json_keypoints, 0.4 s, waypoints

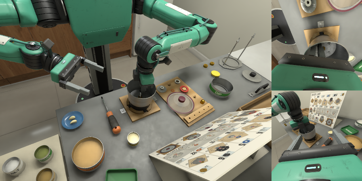R 510 -167 182, 63 73 -26, 76 -65 0, 110. L 537 25 63, 0 0 -100, 96 -30 0, 8. Base. Camera 906 -230 550, -58 35 -74, 46 89 6
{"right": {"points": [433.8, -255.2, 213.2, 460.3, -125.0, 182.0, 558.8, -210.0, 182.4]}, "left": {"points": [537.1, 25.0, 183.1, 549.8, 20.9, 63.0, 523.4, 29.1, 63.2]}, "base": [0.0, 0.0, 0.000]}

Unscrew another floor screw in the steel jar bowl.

{"right": {"points": [433.7, -255.0, 213.3, 460.3, -124.8, 182.1, 558.7, -209.7, 182.6]}, "left": {"points": [536.0, 24.8, 182.5, 544.4, 30.8, 62.6, 528.1, 19.2, 62.5]}}
